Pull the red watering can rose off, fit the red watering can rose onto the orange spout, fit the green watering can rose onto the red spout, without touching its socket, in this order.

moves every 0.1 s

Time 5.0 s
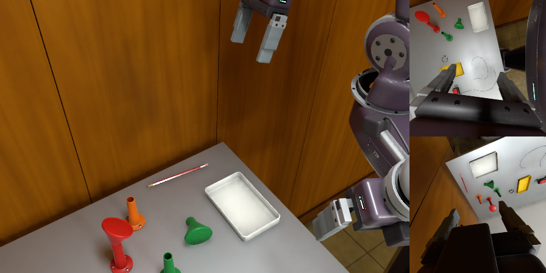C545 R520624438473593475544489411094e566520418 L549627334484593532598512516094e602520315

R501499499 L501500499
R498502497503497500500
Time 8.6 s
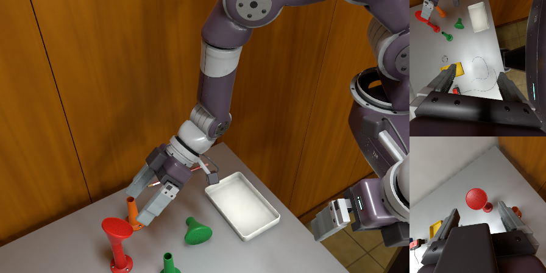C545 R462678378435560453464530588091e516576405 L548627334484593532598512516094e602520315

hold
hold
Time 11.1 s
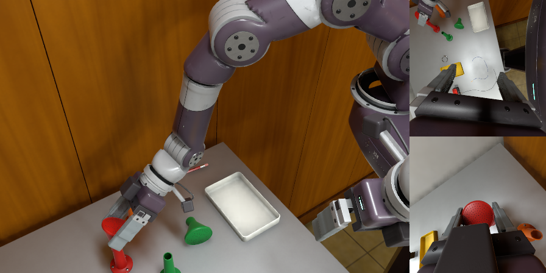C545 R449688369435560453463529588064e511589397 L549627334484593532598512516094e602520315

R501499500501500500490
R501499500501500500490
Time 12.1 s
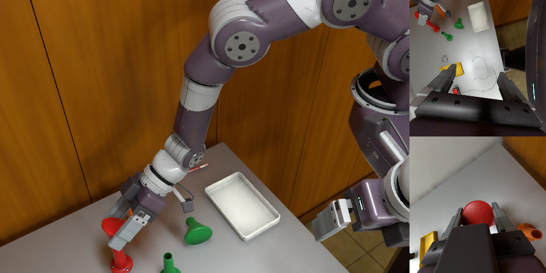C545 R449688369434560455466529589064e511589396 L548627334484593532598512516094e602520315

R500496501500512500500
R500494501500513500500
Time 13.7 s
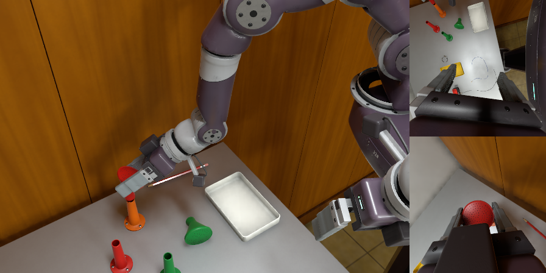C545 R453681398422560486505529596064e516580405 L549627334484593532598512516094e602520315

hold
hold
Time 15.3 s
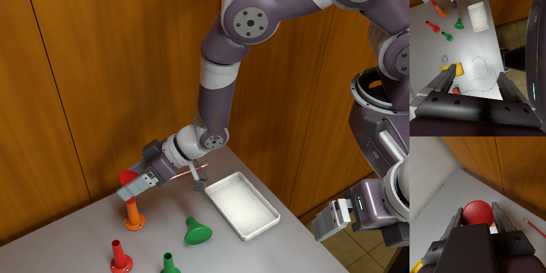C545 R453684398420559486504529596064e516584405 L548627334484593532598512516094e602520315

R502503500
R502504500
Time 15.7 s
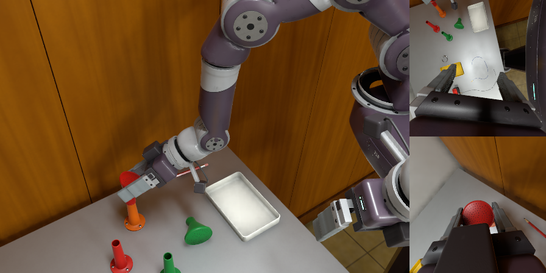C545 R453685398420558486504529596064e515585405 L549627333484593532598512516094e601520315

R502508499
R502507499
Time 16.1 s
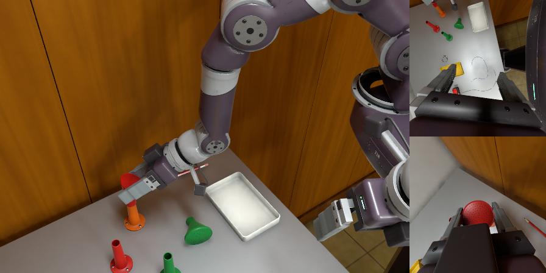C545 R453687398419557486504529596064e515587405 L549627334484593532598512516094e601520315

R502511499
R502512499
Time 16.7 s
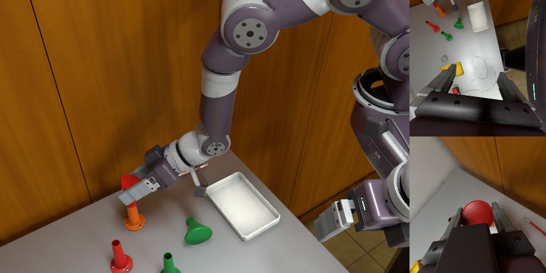C545 R453688398419557486504529596064e515588405 L549627333484593532598512516094e601520315

R500500500
hold
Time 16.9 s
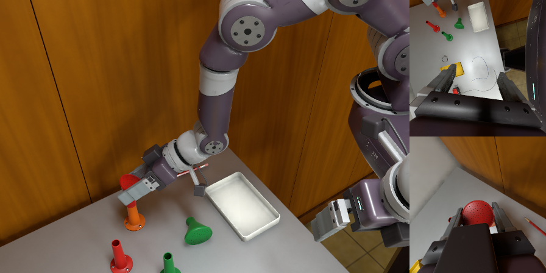C545 R453688398420558486505529596064e515587405 L548627333484594532598511516094e602520315

hold
hold
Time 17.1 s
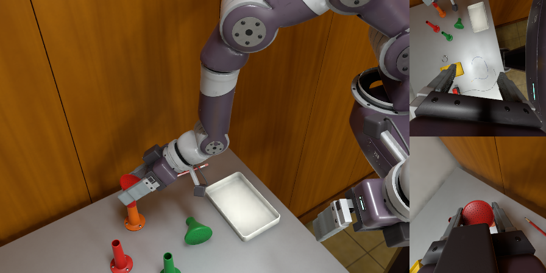C545 R453688398420558486504529596064e515588405 L549627333484593532598512516094e602520315

R502498500
R502495500
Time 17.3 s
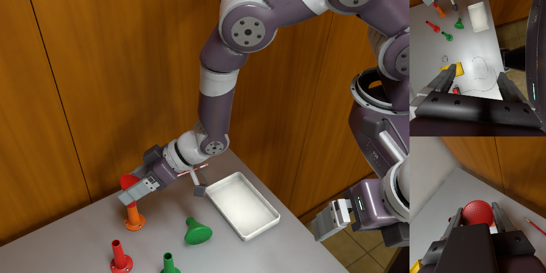C545 R453688398420558486504529596064e515587405 L548627334484594532598511516094e602520315

hold
hold
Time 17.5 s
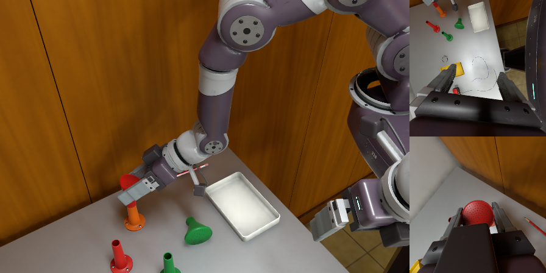C545 R453688398420559486505529596064e515587405 L548627334484594532598511516094e602520315

hold
hold
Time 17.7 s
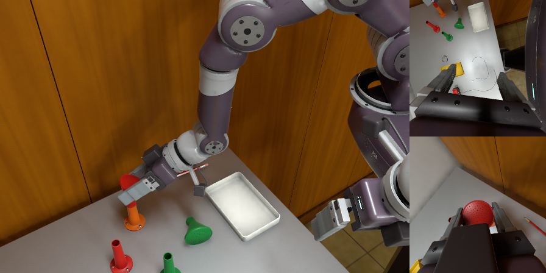C545 R453688398420558486505529596064e515587405 L548627334484594532598512516094e602520315

R502498499
R502501499
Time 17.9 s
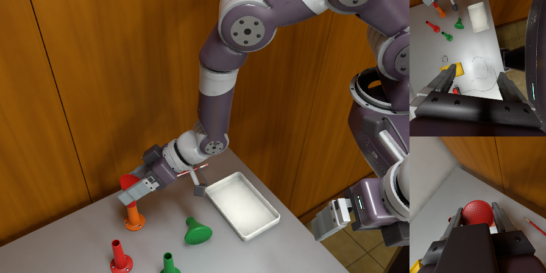C545 R453688398420558486505529596064e515587405 L549627334484594532598512516094e602520315

R502504499
R502507499
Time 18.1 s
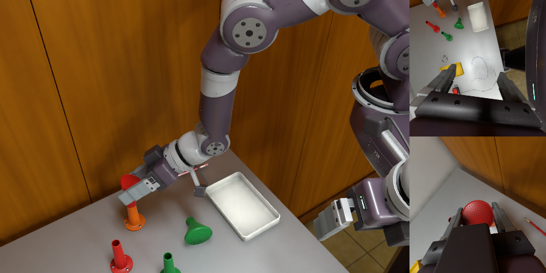C545 R453688398419557486504529596064e515588405 L549627334484593532598512516094e602520315

R502509499
R502511499
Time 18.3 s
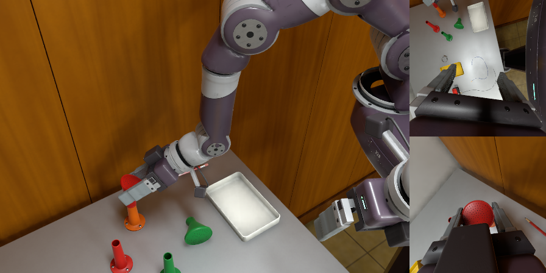C545 R453688398419557486504529596064e515589405 L549627334484593532598512516094e601520315

R502512499
R502513499
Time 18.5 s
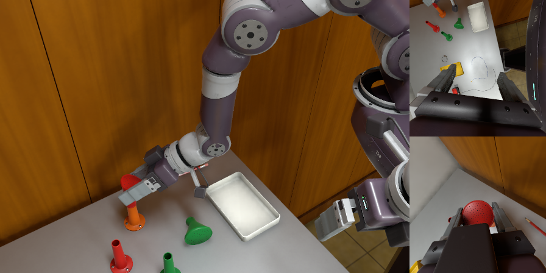C545 R453688398419556486504529596064e515589405 L550627334484593532598512516094e601520315

hold
R502513499500499497500
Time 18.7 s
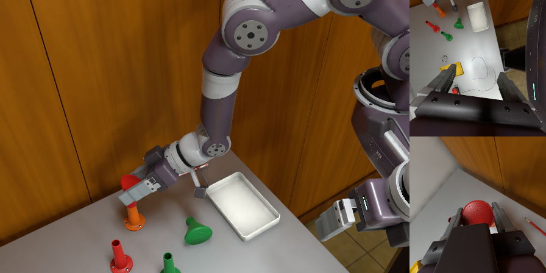C545 R453688398418556486504529596064e515589405 L550627333484593532598512516094e601520315

hold
hold
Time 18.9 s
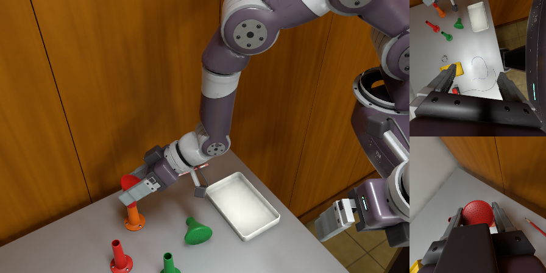C545 R453688398419557486504529596064e515589405 L549627333484593532598512516094e601520315

R501504499
R501497499
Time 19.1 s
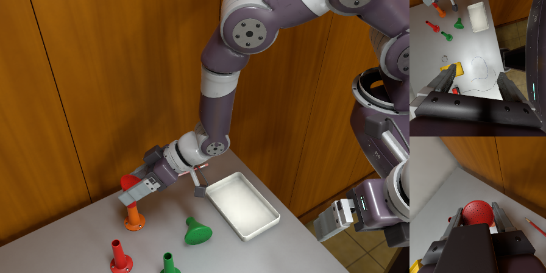C545 R453688398420558486504529596064e515588405 L549627334484593532598512516094e601520315

R501496499
hold
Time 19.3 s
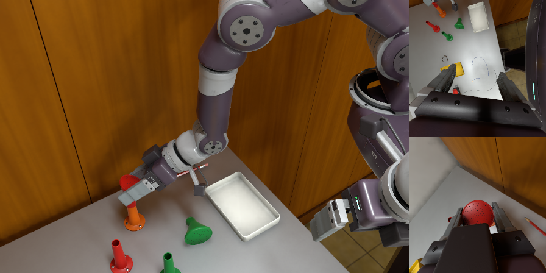C545 R453688398421559486504529596064e515587405 L548627334484594532598511516094e602520315

R501495500
hold
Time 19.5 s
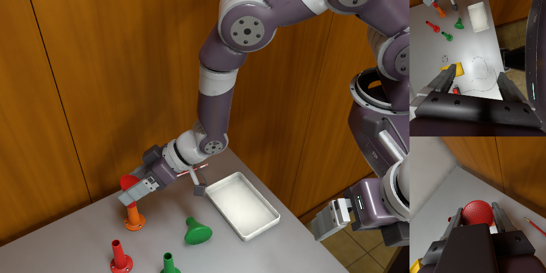C545 R453688398421559486504529596064e515587405 L548627334484594532598512516094e602520315

R502498499500500500500
hold
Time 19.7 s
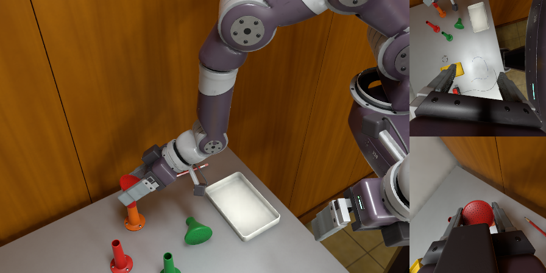C545 R453688398421559486504529596064e515587405 L548627334484594532598512516094e602520315

hold
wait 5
R501498499500500500518
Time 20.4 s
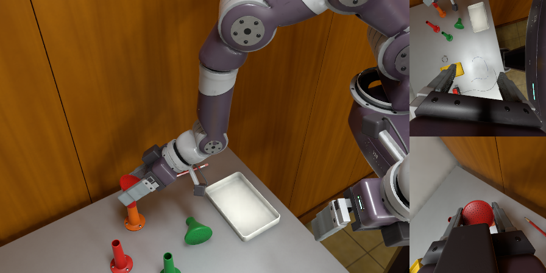C545 R453688398421559486504529596064e515587405 L548627334484594532598511516094e602520315

hold
R502499500
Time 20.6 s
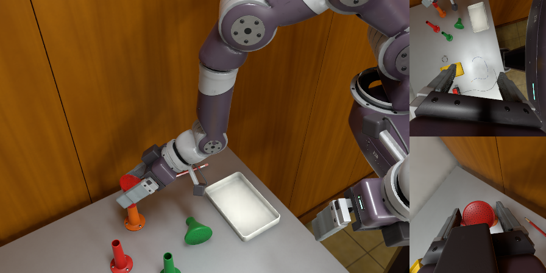C545 R453688398421559486504529596082e515587405 L549627334484593532598512516094e602520315

R502500500
R501500500500500500503
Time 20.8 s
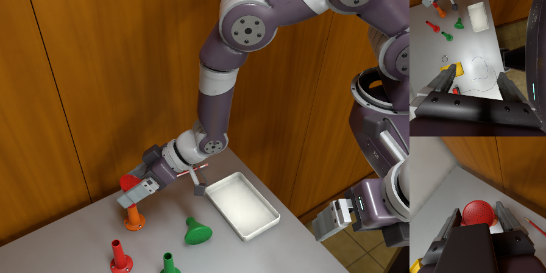C545 R453688398421559486504529596082e515587405 L549627334484593532598512516094e602520315

R506495501500500501500
R514487502500500501504
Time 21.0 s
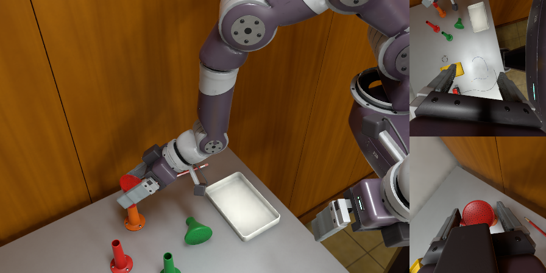C545 R453687398420559486504529596085e515586405 L548627334484594532598511516094e601520315

R524482503500502500500
R533479502499504498500
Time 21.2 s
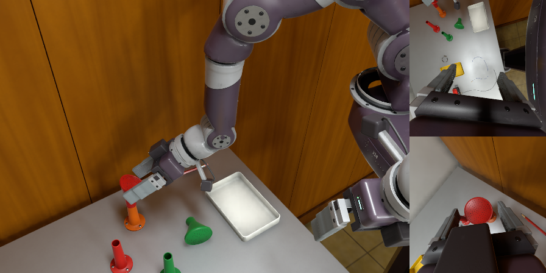C545 R458684399420559487505529596089e517582405 L548627334484594532598511516094e602520315

R535487498497510494500
R532499493495517489500
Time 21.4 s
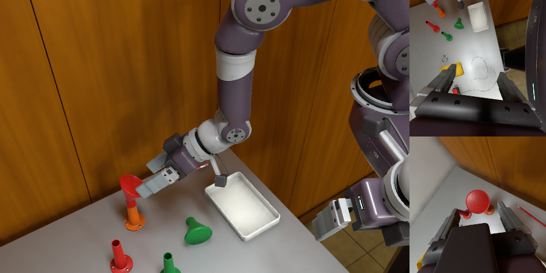C545 R466680399422562491513531594089e520576403 L549627334484594532598511516094e602520315

R529508488493521486500
R525512486493523485500
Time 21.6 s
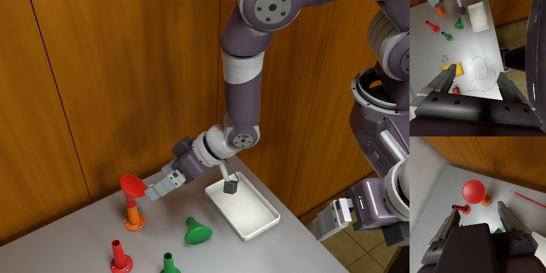C545 R472682396428570499531534589089e521574397 L549627334484594532598512516094e601520315

R524514486493523485500
R525513485493523485500
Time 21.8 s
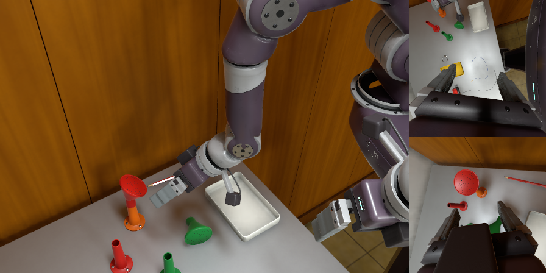C545 R476685394435575505545534583089e521572390 L549627333484594532598511516094e601520315

R525513485493523485500
R525513485493522484500
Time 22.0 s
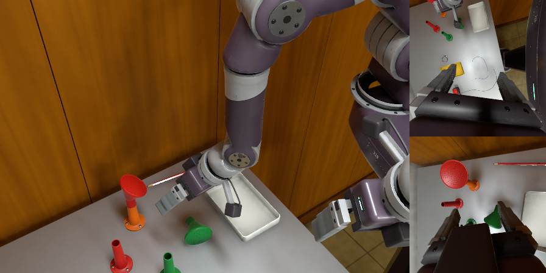C545 R481688391445583511562532571089e522571385 L548627333484594532598511516094e601520315

R525512484493522484500
R525512484493522485500
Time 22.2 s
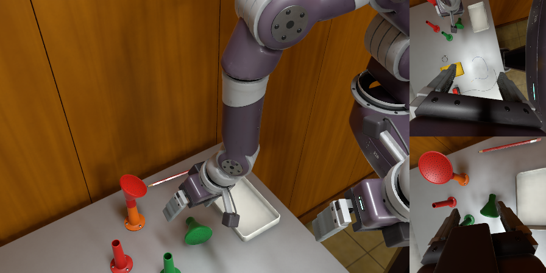C545 R488691386461591515580526554089e521571380 L549627333484594532598512516094e602520315

R522511486493520487500
R519509488494517489500
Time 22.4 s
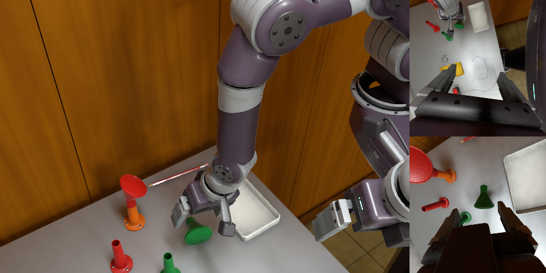C545 R493694383472595516590520539089e519571378 L549627333484593532598512516094e602520315

R513505492496510492500
R505502497
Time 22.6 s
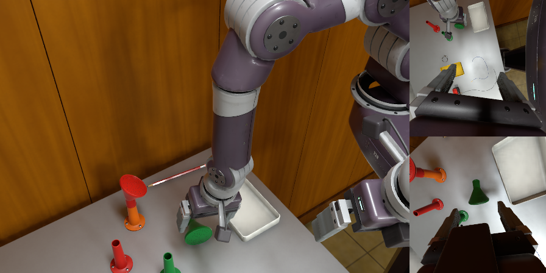C545 R495695381480597515594515530089e518571376 L548627333484593532598512516094e602520315

R502500500500501499500
hold
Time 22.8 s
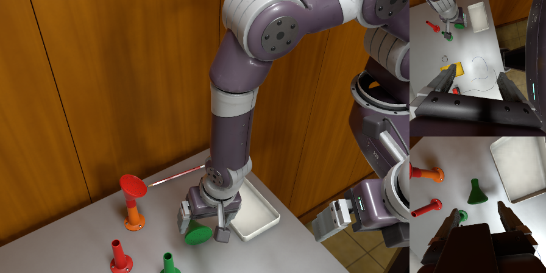C545 R496696381481597515595514529089e517572376 L549627333484593532598512516094e602520315

hold
R501500500
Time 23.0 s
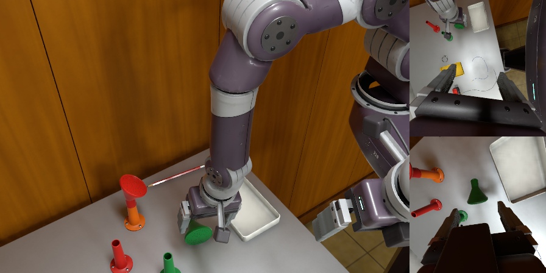C545 R496696381481597515595514529089e517572376 L549627333484593532598512516094e602520315

R499506501
R498513502500499500497
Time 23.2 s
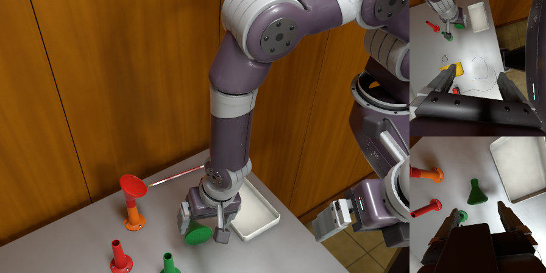C545 R496697381481597515595514529089e516573376 L549627333484593532598512516094e602520315

R497519503
R497522503500500500497
